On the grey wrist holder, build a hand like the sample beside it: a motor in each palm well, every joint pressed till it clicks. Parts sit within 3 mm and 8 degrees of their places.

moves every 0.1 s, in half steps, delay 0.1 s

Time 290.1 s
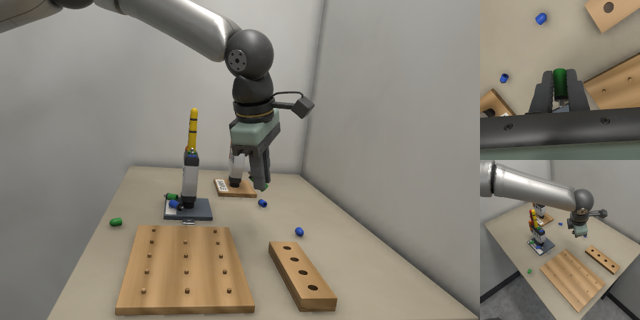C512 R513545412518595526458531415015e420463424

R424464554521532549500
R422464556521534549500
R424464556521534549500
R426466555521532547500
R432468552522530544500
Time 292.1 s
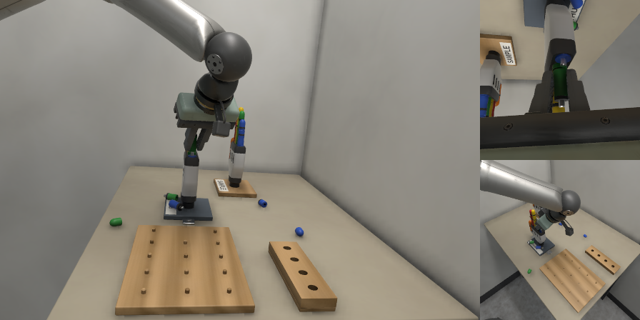C512 R479536436473576559409501458015e416457426

hold
hold
R500512500
R500500500
R500496500
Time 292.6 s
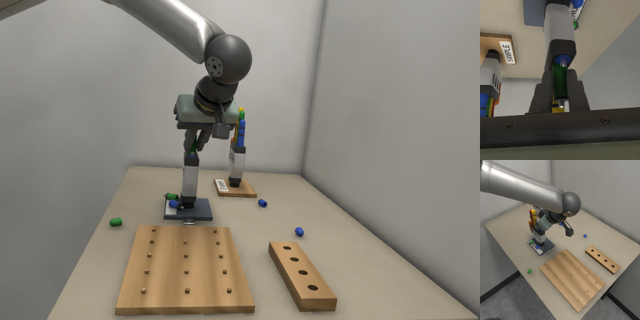C512 R479537436473575560409501458016e416457426

hold
hold
R500496500500500500510
R500496500500500500509
hold
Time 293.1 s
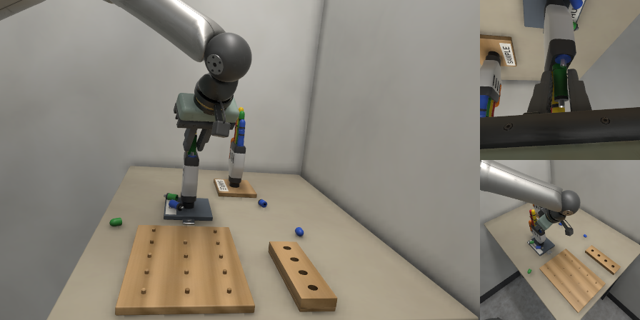C512 R479536436473576559409500458026e415456426

hold
hold
hold
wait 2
R503492495
R506480489
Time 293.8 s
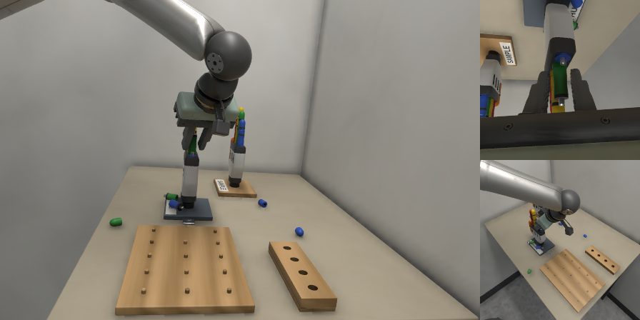C512 R479535436473576559409500458025e415456426

R511470483498502500500
R519470485496508501500
R535488502492520500500
R549510520486532501517
R559532536480540502500
